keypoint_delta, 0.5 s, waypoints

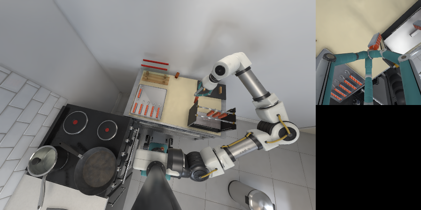R 274 665 335, -8 100 4, 3 4 -100, 0, tips 0 -5 199, 5 2 199, -5 3 199. Camera 912, 0 93 36, 100 0 0

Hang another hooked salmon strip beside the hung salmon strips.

R576500440496499498503500499t500503499i495497498m506497498
